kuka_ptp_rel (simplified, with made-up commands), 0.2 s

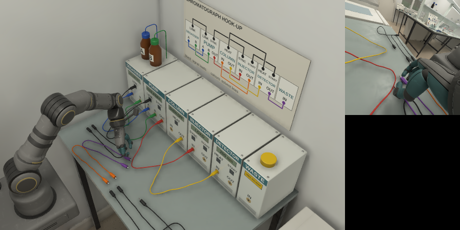R joints 6 35 25 97 137 -83 6, 455 -17 57, 29 -25 -92, -77 -63 -7, 9, tips 15 24 91, 15 55 92, 6 37 62. Torso joints 536. Base. Camera 21 -898 1163, 44 59 -68, 80 -61 -1

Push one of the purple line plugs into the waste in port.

PTP_REL {A1 -3.85, A2 6.20, A3 -1.29, A4 -5.83, A5 3.14, A6 -4.70, A7 8.85}
